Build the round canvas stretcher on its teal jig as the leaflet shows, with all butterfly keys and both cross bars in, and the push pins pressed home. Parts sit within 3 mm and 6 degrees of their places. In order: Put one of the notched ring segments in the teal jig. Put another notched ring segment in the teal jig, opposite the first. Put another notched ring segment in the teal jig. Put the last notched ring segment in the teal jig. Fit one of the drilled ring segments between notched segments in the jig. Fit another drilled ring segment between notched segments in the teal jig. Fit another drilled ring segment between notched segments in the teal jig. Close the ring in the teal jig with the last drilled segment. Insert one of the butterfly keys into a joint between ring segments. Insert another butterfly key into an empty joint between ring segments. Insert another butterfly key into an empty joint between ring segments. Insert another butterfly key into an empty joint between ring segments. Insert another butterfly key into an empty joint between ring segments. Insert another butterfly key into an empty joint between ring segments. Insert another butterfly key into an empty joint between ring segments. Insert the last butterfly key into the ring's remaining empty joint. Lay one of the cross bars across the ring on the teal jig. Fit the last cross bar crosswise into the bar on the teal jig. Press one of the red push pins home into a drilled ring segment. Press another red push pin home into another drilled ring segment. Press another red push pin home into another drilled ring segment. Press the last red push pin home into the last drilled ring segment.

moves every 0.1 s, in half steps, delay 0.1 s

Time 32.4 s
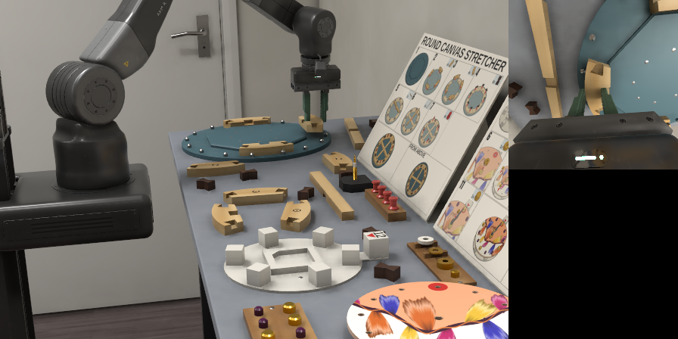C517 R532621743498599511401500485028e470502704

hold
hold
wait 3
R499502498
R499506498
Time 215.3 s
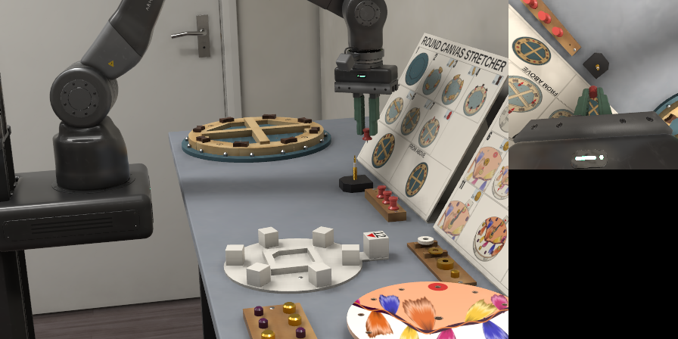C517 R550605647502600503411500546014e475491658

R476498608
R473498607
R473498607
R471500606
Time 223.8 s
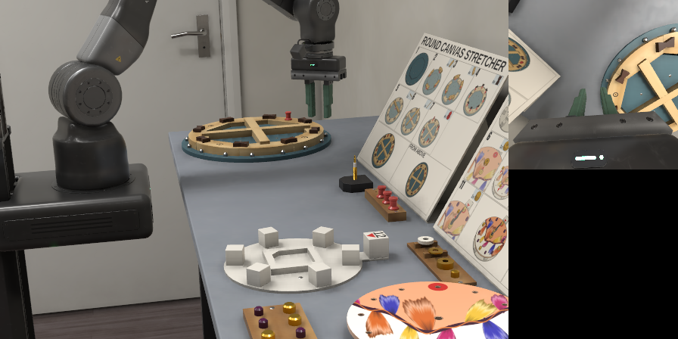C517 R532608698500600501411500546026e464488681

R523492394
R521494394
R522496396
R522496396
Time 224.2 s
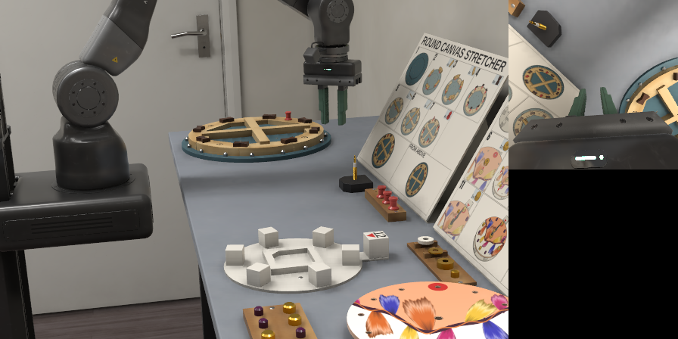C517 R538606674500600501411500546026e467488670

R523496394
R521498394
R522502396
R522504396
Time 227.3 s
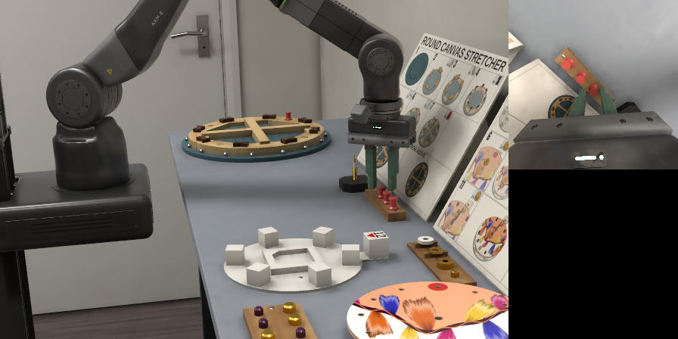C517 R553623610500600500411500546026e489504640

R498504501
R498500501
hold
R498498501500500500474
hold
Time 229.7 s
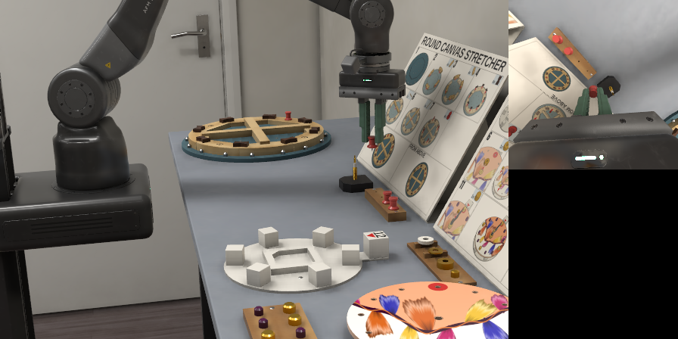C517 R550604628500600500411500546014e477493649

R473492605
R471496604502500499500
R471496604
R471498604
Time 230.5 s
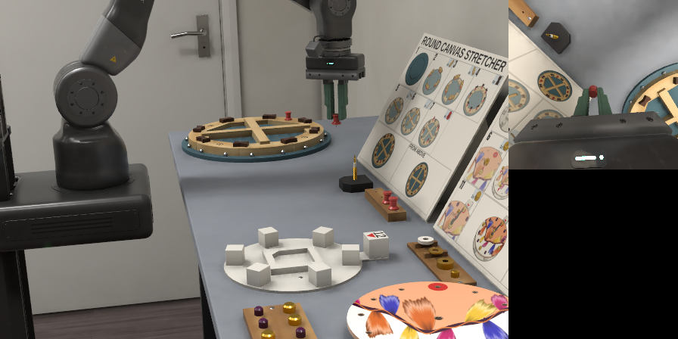C517 R538603674501600500411501546014e465486669

R468504601
R466506601
R466506601
R469508599
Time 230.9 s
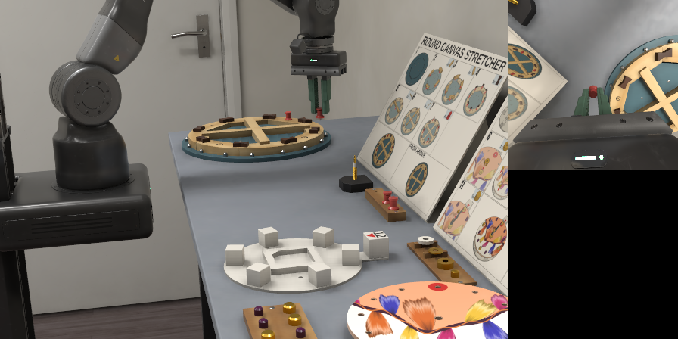C517 R531604697501600500411501546014e462486678

R470510593499500502500
R475518572
R481528549
R489538524
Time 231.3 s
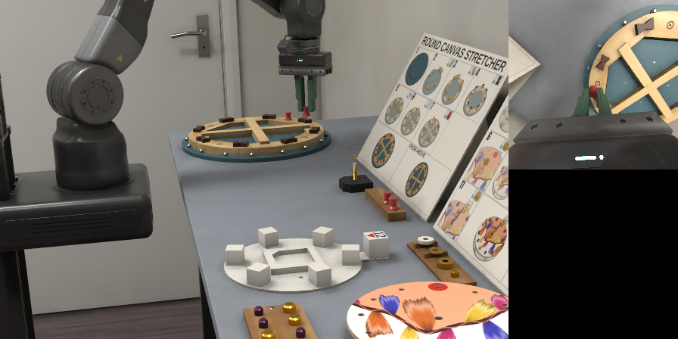C517 R525609717500600499411500546014e461489690

R494544507
R496534499
R497520497
hold
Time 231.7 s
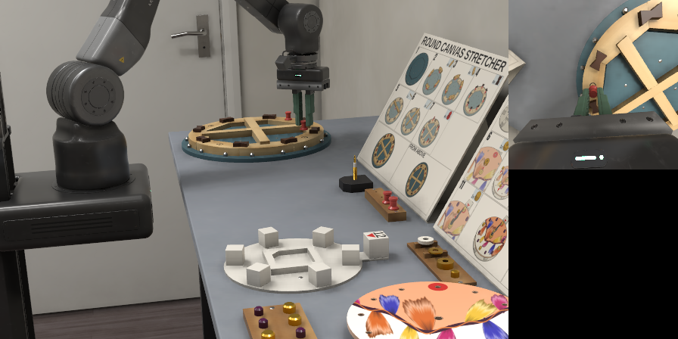C517 R524616718500600500411500546014e464492692

hold
hold
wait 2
R497500495
hold
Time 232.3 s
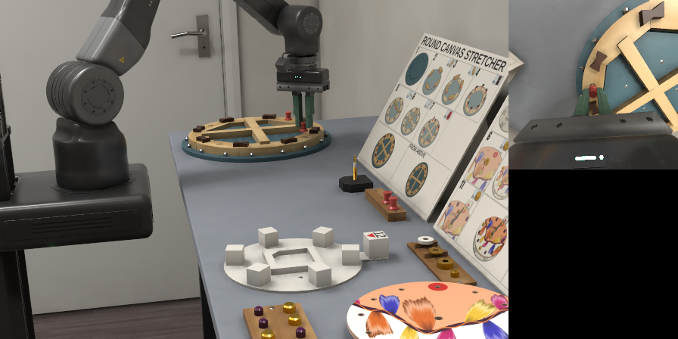C517 R524617718500600500411500546014e464492693

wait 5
R501500498
R500504500
R500508500
R498508499
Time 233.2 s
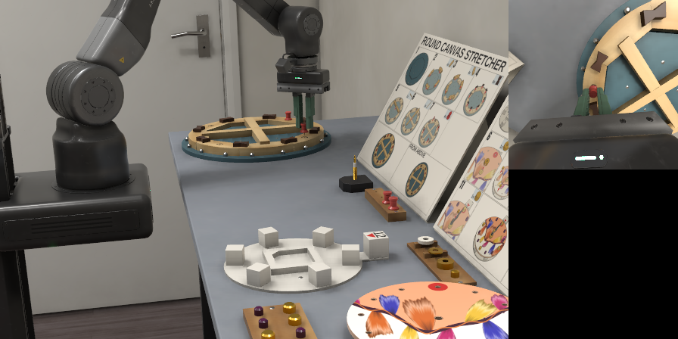C517 R524618718500600500411500546014e465493693

R499506498
R499506498
R499506498
R499508498
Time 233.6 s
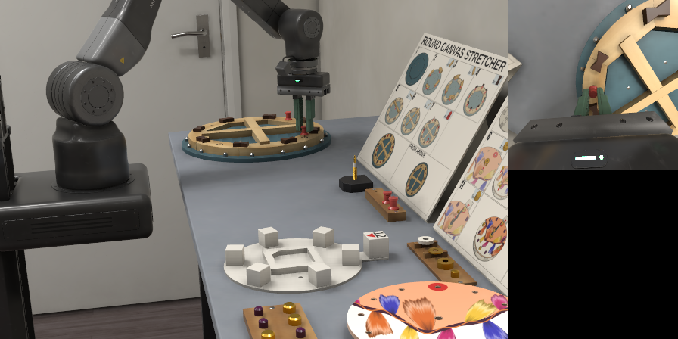C517 R524619718500600500411500546014e465493693

hold
hold
hold
R499510498
R497514497
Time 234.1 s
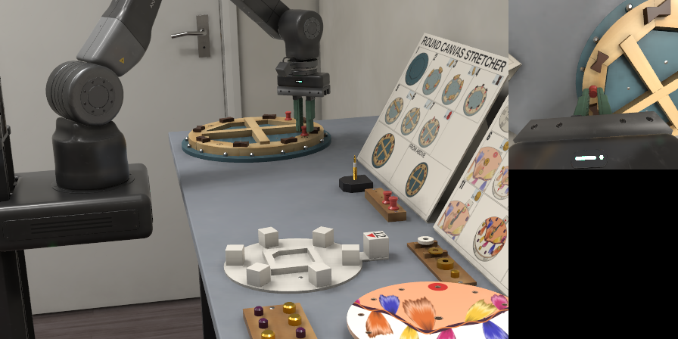C517 R524619718500600500411500546014e465493694

R497518497
R496522499
R496520499
R499514498
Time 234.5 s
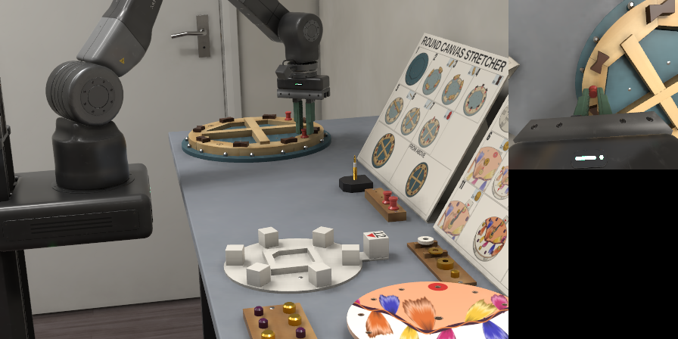C517 R524621718500600500411500546014e466494694

R499506498
R499500498
R497498497
hold
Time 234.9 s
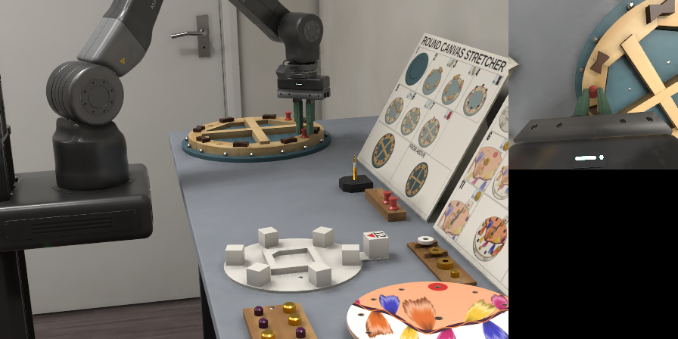C517 R524621718500600500411500546014e466494694

hold
R498498499
R498498499500500500510
R498498499500500500509
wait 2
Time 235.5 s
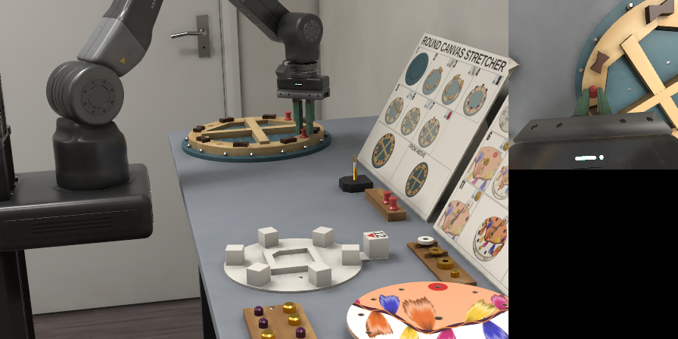C517 R524621718500600500411500546014e466494694

R499498498
hold
hold
hold
R499486498
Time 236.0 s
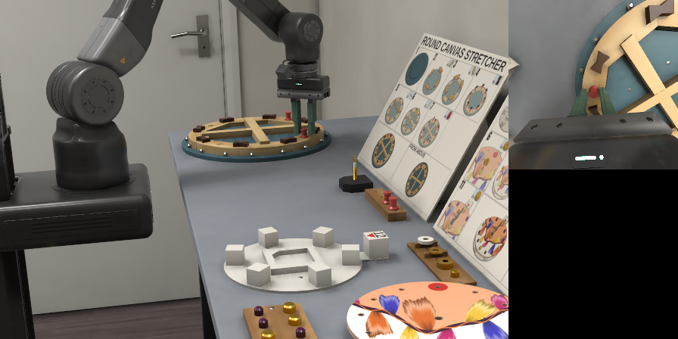C517 R524621717500600500411500546023e466494694

R499472498
R498456491
R503450482500500500503
R509462457
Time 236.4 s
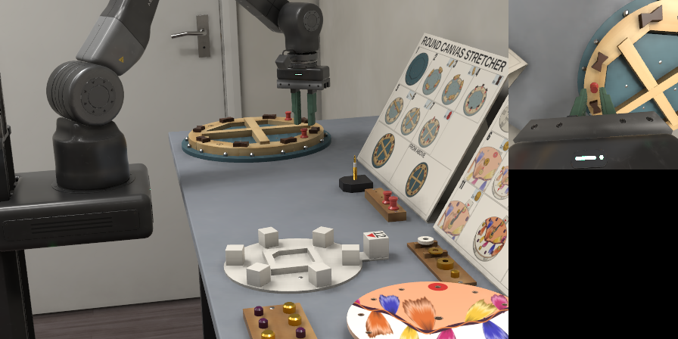C517 R524614716500600500411500546023e463491692

R516480432
R522488413
R523492400
R524492397
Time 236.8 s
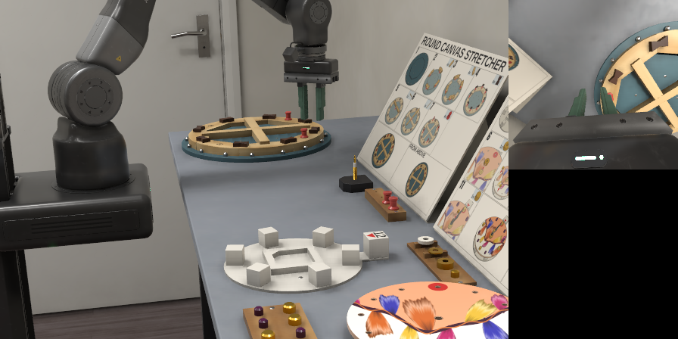C517 R529609698500600500411500546026e463488681

R524490397501500498500
R524492399
R524492399
R524494397
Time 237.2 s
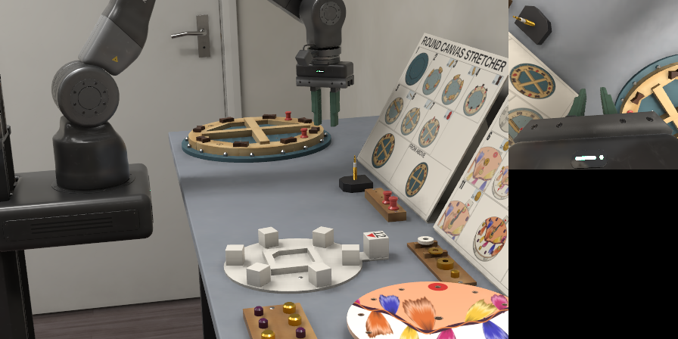C517 R534608678500600501411500546026e465487673

R524494397
R524494397
R524496399
R524498399
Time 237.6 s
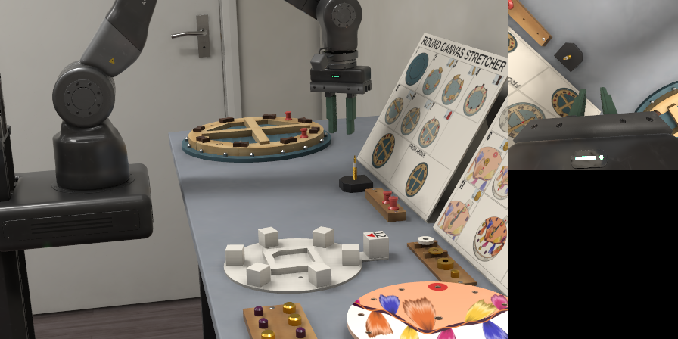C517 R541607652500600501411500546026e470488661

R524498399
R524500399
R524502399
R524506399
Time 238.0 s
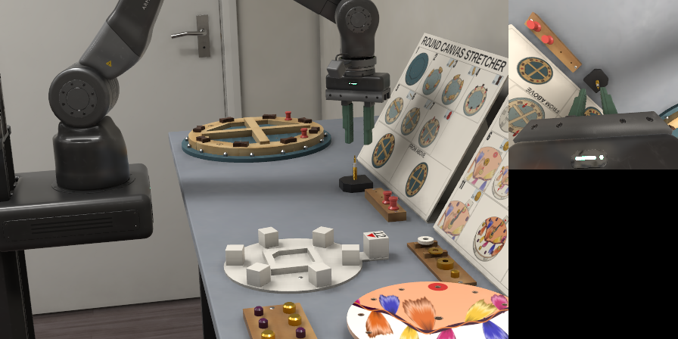C517 R547607629500600501411500546026e476492650

R524506399
R523506402
R520508410
R516516432
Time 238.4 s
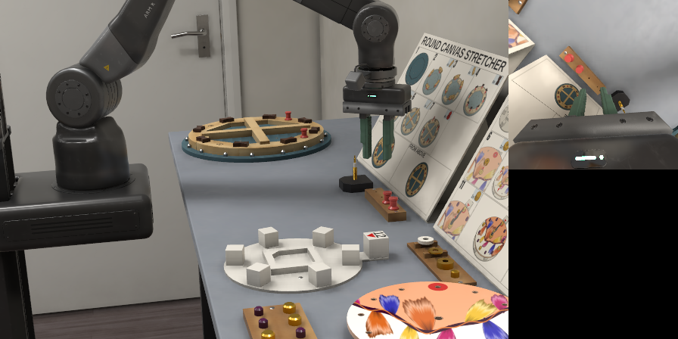C517 R552609610500600501411500546026e481496642

R511524457
R504528480
R500528494498500499500
R498524501
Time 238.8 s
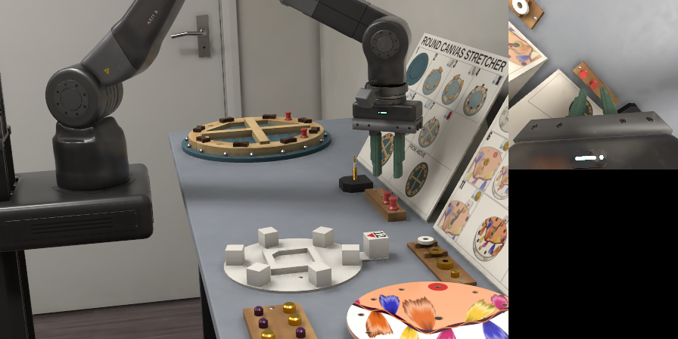C517 R554614601500600501411500546026e486502636

R499514502
hold
R498500501
hold
hold
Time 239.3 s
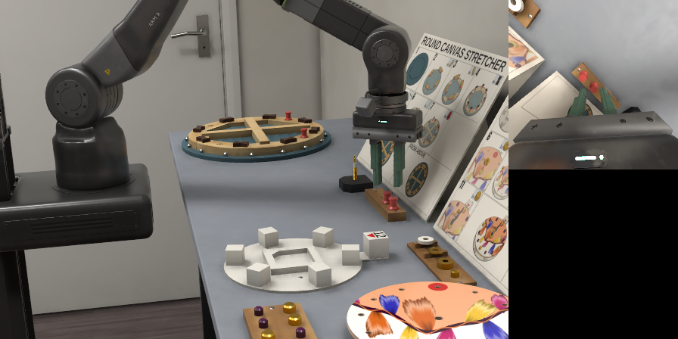C517 R554617601500600500411500546026e487503636

hold
hold
R497498503
R496498505
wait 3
R499506504
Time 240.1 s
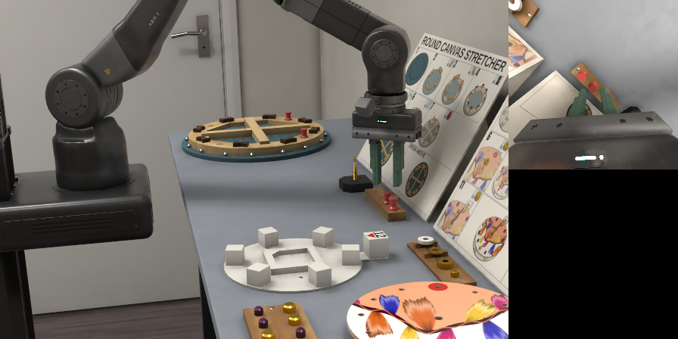C517 R554617602500600500411500546026e487503636

R499516504
R497522503
R498522501
R498514501
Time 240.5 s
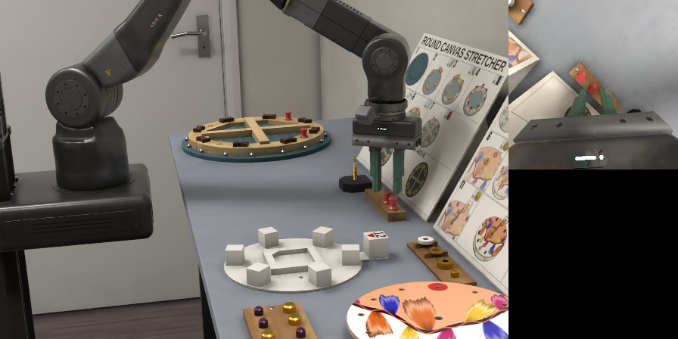C517 R554621602500600500411500546026e489505636

R498508501
hold
hold
R499498502500500500474
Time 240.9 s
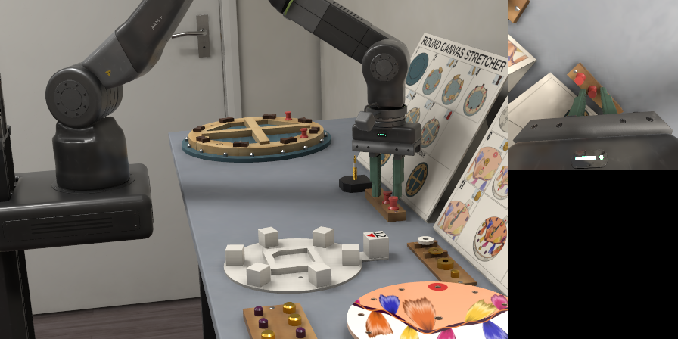C517 R554623602500600500411500546026e490506635

hold
hold
hold
hold
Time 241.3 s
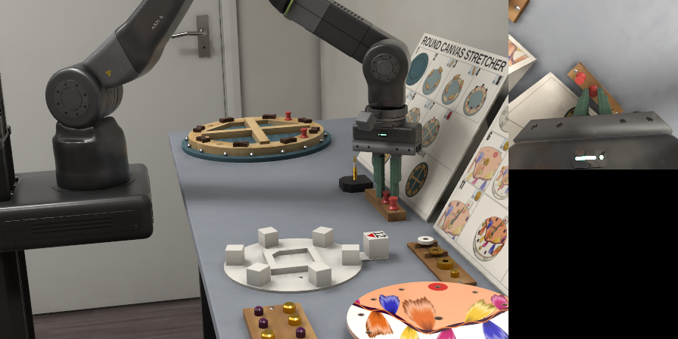C517 R554623602500600500411500546014e490506635

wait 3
R498494501
R498488501
R498482501
R498478501
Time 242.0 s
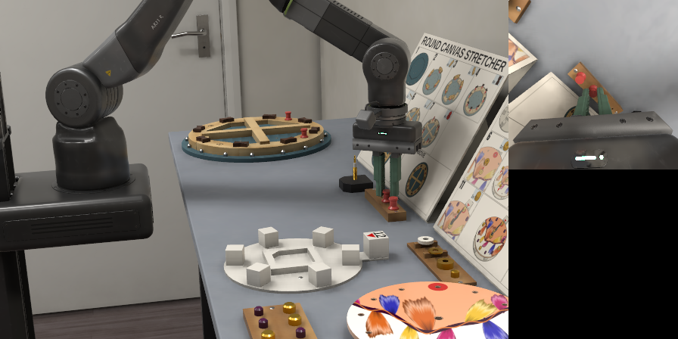C517 R554622602500600500411500546014e489505636

R498468501
R496456501
R491446508
R484442518498500501500
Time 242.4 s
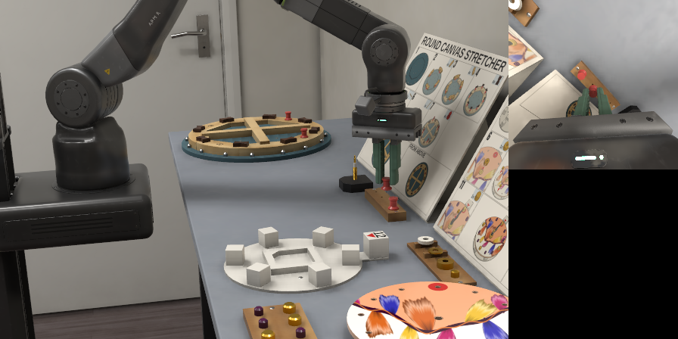C517 R553614602500600500411500546014e485501637

R469462543
R455486568
R448498585498500501500
R446498592
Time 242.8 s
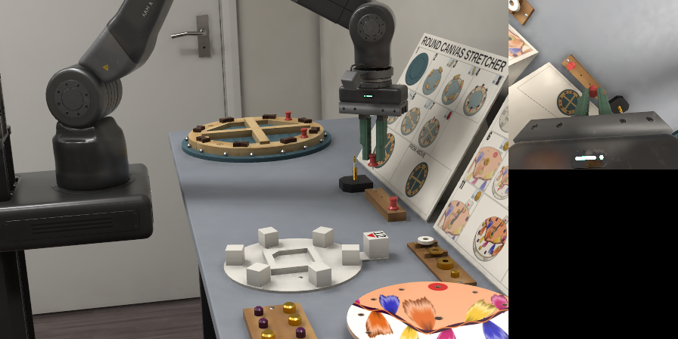C517 R546608613500600499411500546014e477493645

R444498596
R442498598
R442498598
R443498596
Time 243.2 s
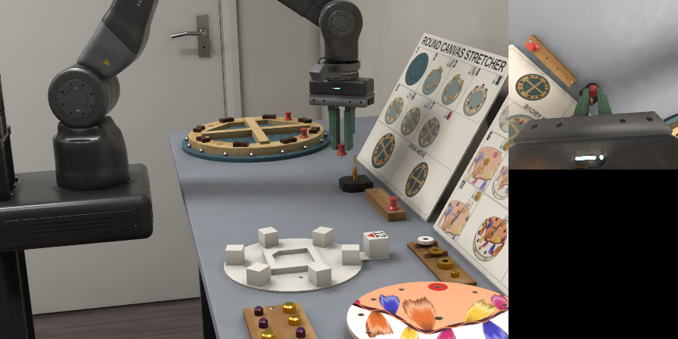C517 R534608635499600498411501546014e467486655

R444498596
R444500596
R446500597
R446498597
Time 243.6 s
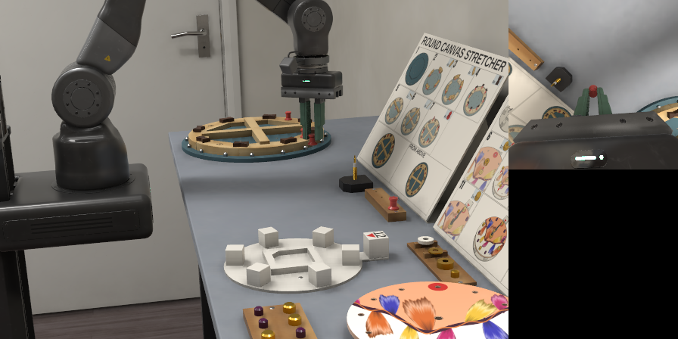C517 R523608653499600497411501546014e460483662

R446498597
R446498599
R448498599
R448500597
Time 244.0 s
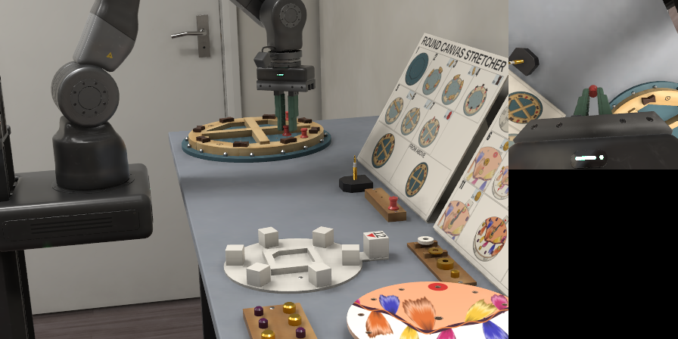C517 R511608675499600497411501546014e451480670

R448500597
R448498599
R448498599
R448500597
